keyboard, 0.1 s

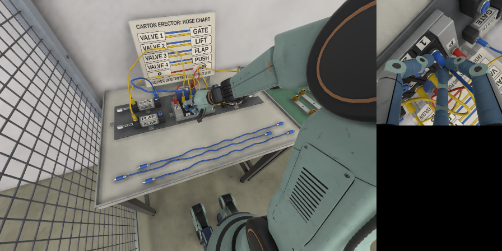R 6 463 468, -56 71 43, -49 -70 52, 17, tips 0 -18 147, 10 13 147, -9 13 146. Base. Head -17 53. Camera 553, 0 80 60, 100 0 0

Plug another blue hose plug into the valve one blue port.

> a1 r7 x17
